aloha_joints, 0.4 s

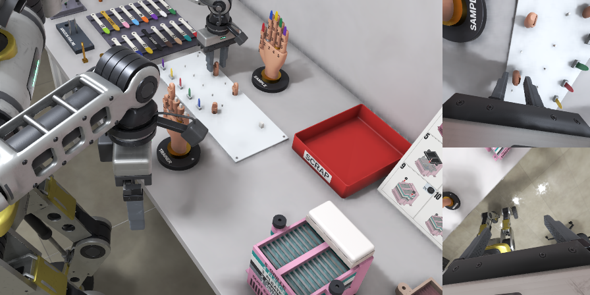R joints -6 122 37 121 -48 95 -135, 296 -274 1157, 0 0 -100, 0 -100 0, 110. L joints 91 57 -114 69 -81 68 -52, 497 431 845, 0 0 -100, -89 -45 0, 32. Torso joints 408. Base. Camera 334 -767 1758, 11 68 -72, 99 -10 6
[1.583, 0.992, -1.986, 1.211, -1.416, 1.194, -0.916, 0.29, -0.107, 2.138, 0.638, 2.111, -0.832, 1.650, -2.350, 1.00, 0.408, 0.000, 0.000, 0.000]

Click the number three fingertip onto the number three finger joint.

[1.539, 0.976, -1.985, 1.183, -1.414, 1.154, -0.924, 0.29, -0.106, 2.138, 0.638, 2.111, -0.832, 1.650, -2.350, 1.00, 0.408, 0.000, 0.000, 0.000]
